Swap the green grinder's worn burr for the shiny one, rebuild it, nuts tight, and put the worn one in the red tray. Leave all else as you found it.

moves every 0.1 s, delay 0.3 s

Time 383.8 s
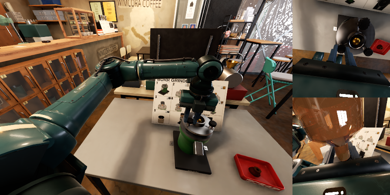C535 R618556293421500562562500579042e631543191 L544581323500600500594500467024e471536334 E529535

L501500500500553499500e500500500
L501500500500553499500
L501500500500554499500
L501500500500554499500
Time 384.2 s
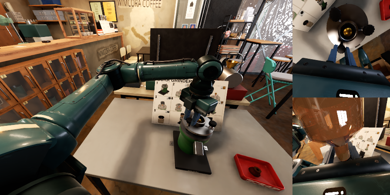C535 R618556293421500562562500579042e631543191 L544581323500600500541500409024e471538334 E529535

L501500500500554500500
L501500499501553500500e500500500
L501500499500553499500
L501500499500554499500
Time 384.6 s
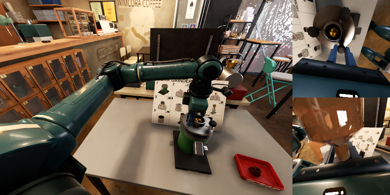C535 R618556293421500562562500579042e631543191 L544580323500600500471500404024e471539334 E529535

L501500499500554499500
L501500499500554499500e500500500
L501500499500554499500
L500500499500553499500
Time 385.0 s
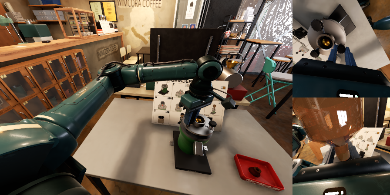C535 R618557293421500562562500579042e631543191 L544581323500600500406499465024e471540334 E529535

L500500499500553499500
L500500499500554499500
L500500499500554499500e500499500
L500500499500550499500
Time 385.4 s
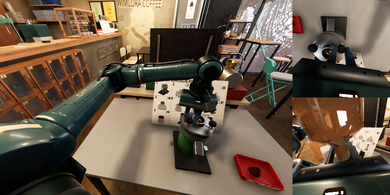C535 R618556293421500562562500579042e630543191 L544581323499600500410499544024e471540334 E529535

L500500500500531500500
L500500500500511500500
hold
hold
